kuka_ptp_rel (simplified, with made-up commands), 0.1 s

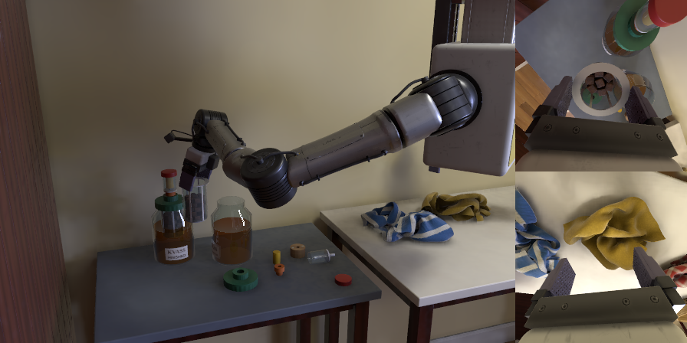R joints -47 44 38 136 57 -99 25, 194 -473 213, 0 0 -100, -25 -97 0, 94. L joints 58 36 -50 81 48 -89 43, 662 302 293, 32 8 -94, 21 -98 -1, 84. Torso joints 446. Camera -227 1241 715, 56 -78 -30, -82 -58 -2

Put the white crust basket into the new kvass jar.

L: PTP_REL {A1 0.70, A2 -1.59, A3 -0.19, A4 1.48, A5 -0.43, A6 -2.18, A7 2.19}
L: GRIP(79.0)
